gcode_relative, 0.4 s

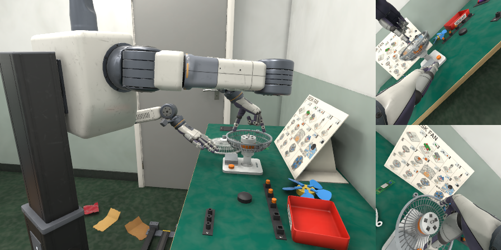R 574 -257 1042, -1 0 -100, 53 -85 0, 72, tips 15 -12 123, 16 106 124, 6 44 74, -10 40 66, -22 39 60. L 475 -44 907, 3 -8 -100, -37 93 -9, 29, tips 56 -104 74, 26 -141 100, 4 -153 102, -18 -145 97, -40 -122 85. Base. Camera -334 -716 1356, 72 63 -29, 65 -76 -1

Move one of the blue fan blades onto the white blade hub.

T1 G91 G1 X-7.0 Y-45.8 Z19.4 A-0.2 B-0.2 C4.5 S45.5
T1 M100 (thumb) 0.1 17.5 -1.0
T1 M100 (index) -0.1 -23.2 -10.2
T2 G91 G1 X0.0 Y0.0 Z0.0 A0.0 B0.0 C0.0 S28.9
